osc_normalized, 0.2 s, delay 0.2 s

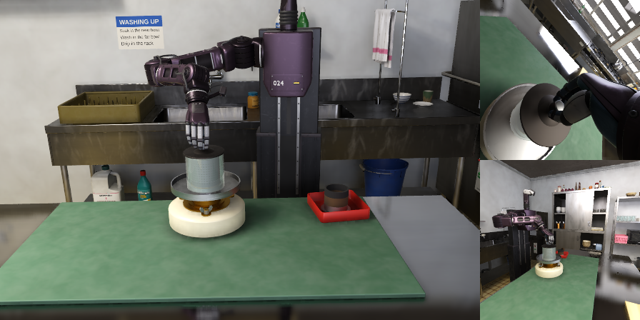R 518 -215 250, -2 -1 -100, 97 25 -2, 15, tips 13 23 104, 18 51 105, 3 50 105, -11 45 102, -23 47 92. Base. Camera 1669 64 601, -94 -14 -32, -14 99 -2

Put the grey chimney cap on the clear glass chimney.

[0.000, 0.000, 0.000, 0.000, 0.000, 0.000, 0.58, 0.000, -0.045, 0.007, 0.006, 0.032, 0.006, 0.000, 0.025, 0.006, 0.000, 0.013, 0.003, 0.000, 0.013, 0.000, 0.000, 0.000, 0.000]
